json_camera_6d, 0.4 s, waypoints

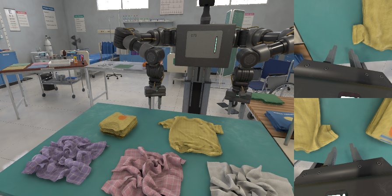R 44 52 932, 0 93 37, -99 5 -13, 41. L 457 79 856, 1 93 37, -83 -20 52, 38. Base. Camera 1277, 0 -93 -37
{"right": {"position": [0.044, 0.052, 0.932], "rotation": [0.141, 0.365, -0.920, -0.990, 0.053, -0.130], "gripper": 0.041}, "left": {"position": [0.457, 0.079, 0.856], "rotation": [-0.560, 0.310, -0.768, -0.828, -0.204, 0.522], "gripper": 0.038}, "base": [0.000, 0.000, 0.000]}

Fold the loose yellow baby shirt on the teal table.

{"right": {"position": [0.082, 0.100, 0.938], "rotation": [0.320, 0.353, -0.879, -0.947, 0.120, -0.297], "gripper": 0.038}, "left": {"position": [0.406, 0.116, 0.894], "rotation": [-0.488, 0.322, -0.811, -0.873, -0.179, 0.454], "gripper": 0.034}, "base": [0.000, 0.000, -0.001]}
